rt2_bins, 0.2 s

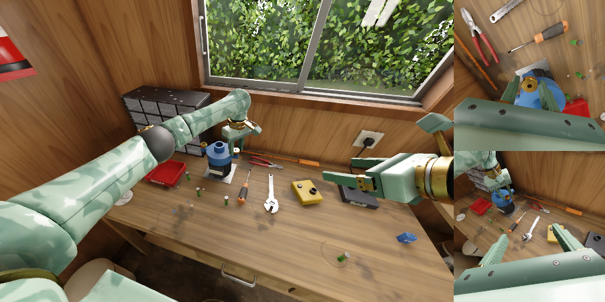R 436 -167 313, 58 52 -63, 67 -74 1, 91. L 602 130 159, 0 0 -100, -79 61 0, 39. Base. Head 17 41. Camera 129 25 577, 72 22 -66, 29 -96 0

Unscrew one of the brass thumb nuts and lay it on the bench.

0 128 128 128 128 128 128 44 128 128 128 128 128 38 165 128 128 128 128 128
